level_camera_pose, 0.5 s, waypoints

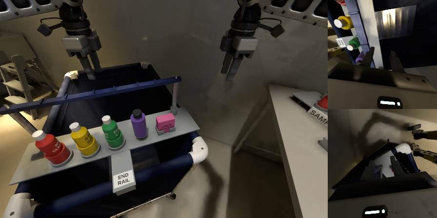R 217 209 413, 0 100 0, -2 0 -100, 44. L -242 209 426, 0 100 0, 2 0 100, 44. Base. Head 0 42. Camera 486, 0 67 74, 100 0 0
R554552353500600500498500400044 L439552356500600500502500600044 B500500500 E500500

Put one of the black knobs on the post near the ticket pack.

R555552353 L440552356500600500502500600044 B500500341
